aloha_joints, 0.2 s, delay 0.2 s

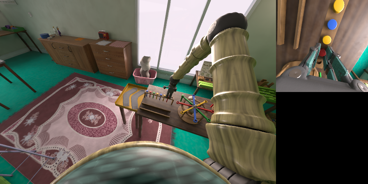R joints 119 22 -2 94 -22 -24 -62, 744 -431 119, 1 0 -100, 88 -47 1, 20. Torso joints 776. Base. Head -8 46. Camera 130 -12 870, 69 -10 -72, -14 -99 0
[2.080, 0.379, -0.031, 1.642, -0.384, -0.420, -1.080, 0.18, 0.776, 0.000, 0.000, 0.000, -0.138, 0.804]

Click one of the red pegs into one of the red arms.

[2.172, 0.379, -0.048, 1.683, -0.386, -0.468, -1.081, 0.00, 0.776, 0.000, 0.000, 0.000, -0.135, 0.805]
